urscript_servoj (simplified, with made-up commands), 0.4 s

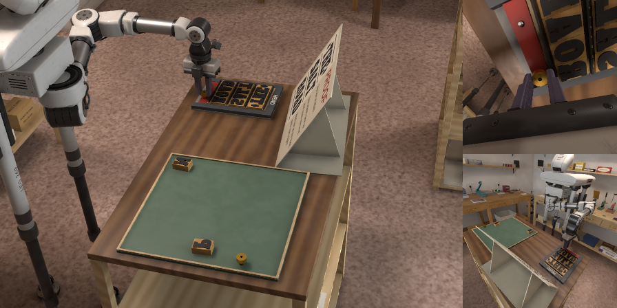R joints -109 102 87 109 78 89 -83, 518 382 46, 1 1 -100, 99 -11 1, 23. Torso joints 612. Base. Camera 1181 -1363 1226, -25 75 -61, 96 28 -5
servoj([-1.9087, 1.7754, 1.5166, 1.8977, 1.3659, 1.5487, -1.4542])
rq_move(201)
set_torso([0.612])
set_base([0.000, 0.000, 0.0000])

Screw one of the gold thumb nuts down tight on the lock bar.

servoj([-1.9054, 1.7534, 1.5016, 1.8956, 1.3814, 1.5766, -1.0487])
rq_move(224)
set_base([0.000, 0.000, 0.0002])
